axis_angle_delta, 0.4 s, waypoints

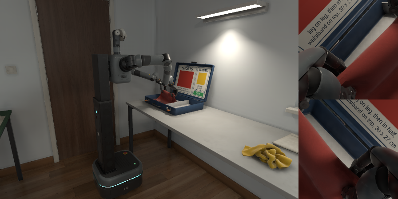R 655 -72 105, -7 1 -100, 98 21 -7, 2, tips 17 43 120, 25 61 125, 6 61 125, -13 55 121. L 666 120 109, -6 -1 -100, -95 32 6, 4, tips 19 -43 121, 25 -63 125, 6 -63 124, -14 -59 121. Base. Camera -562 -1528 561, 51 82 -26, 85 -53 0

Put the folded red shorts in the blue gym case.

right position: 2.8 -0.1 -2.6; rotation: -0.14 0.87 -0.47 0.9; gripper: 0.0; thumb: 0.4 2.1 -1.0; index: -0.2 -1.9 -0.8; middle: 0.0 -1.0 -0.5; ring: 0.0 0.0 0.0
left position: 2.8 0.0 -2.5; rotation: 0.33 0.94 0.09 0.8; gripper: 0.0; thumb: 0.2 -2.2 -1.1; index: -0.2 1.8 -0.7; middle: 0.0 0.9 -0.4; ring: 0.0 0.2 -0.1
base: 0.0 0.0 0.0
